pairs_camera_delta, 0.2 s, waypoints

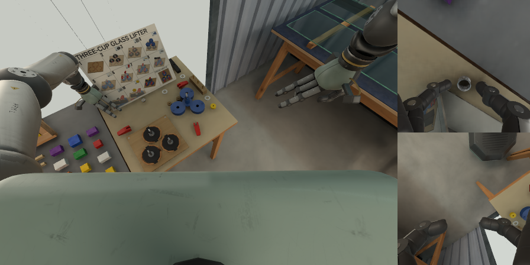R 356 -102 484, 0 43 90, -100 1 -1, 45, tips 0 -32 129, 23 101 131, 0 31 131, -23 101 131. L -530 -135 838, 5 44 90, -91 -34 22, 37, tips 0 28 145, 23 -102 129, 0 -27 146, -23 -102 129. Base. Camera 725, 0 -42 -91

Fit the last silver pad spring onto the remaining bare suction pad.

R: position x=+0 y=+0 z=+0 rotation rx=+0.1 ry=+0.0 rz=+0.0 grip=-1 thumb thumb_x=+0 thumb_y=+0 thumb_z=+0 index index_x=+0 index_y=+3 index_z=-3 middle middle_x=+0 middle_y=+0 middle_z=-1 ring ring_x=+0 ring_y=+3 ring_z=-3 | L: position x=+0 y=+2 z=+4 rotation rx=-0.1 ry=-0.3 rz=+0.0 grip=+1 thumb thumb_x=+0 thumb_y=+0 thumb_z=+0 index index_x=+0 index_y=+0 index_z=+0 middle middle_x=+0 middle_y=+0 middle_z=+0 | base forward=+0 left=+0 turn_left=+0.0
